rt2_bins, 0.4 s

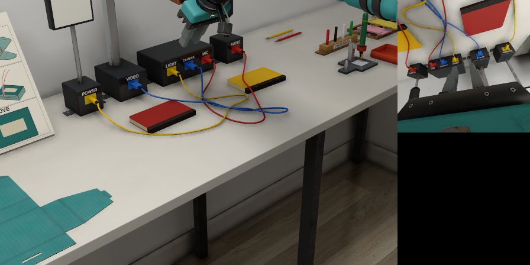R 851 -75 180, 57 5 -82, -7 100 1, 27. Camera -158 626 600, 72 -51 -48, -59 -80 -3

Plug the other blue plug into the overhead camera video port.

0 116 115 146 128 128 128 193
